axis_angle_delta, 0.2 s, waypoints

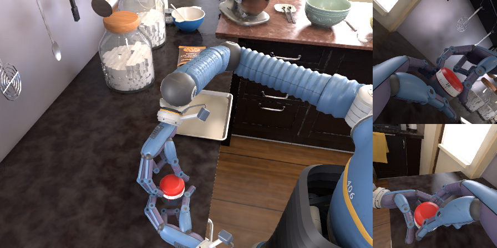R 593 135 155, -37 36 -86, 71 71 0, 62, tips 14 3 143, 23 80 142, 6 80 142, -9 36 58. L 589 136 117, 30 -95 5, -95 -30 0, 72, tips 15 5 142, 24 -82 143, 6 -82 143, -9 -32 70. Camera 475 521 745, 15 -71 -69, -98 -21 0

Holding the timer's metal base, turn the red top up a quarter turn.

right position: 0.1 0.0 0.0; rotation: 0.83 -0.47 0.31 0.1; gripper: 4.7; thumb: 0.1 1.4 0.2; index: -0.1 -0.8 -0.1; middle: 0.0 -0.7 -0.1; ring: 0.0 0.0 0.0
left position: 0.0 -0.1 0.0; rotation: -0.39 -0.24 -0.89 0.1; gripper: 5.2; thumb: 0.1 -3.4 0.5; index: -0.1 1.2 -0.2; middle: 0.0 1.2 -0.3; ring: 0.0 0.0 -0.4
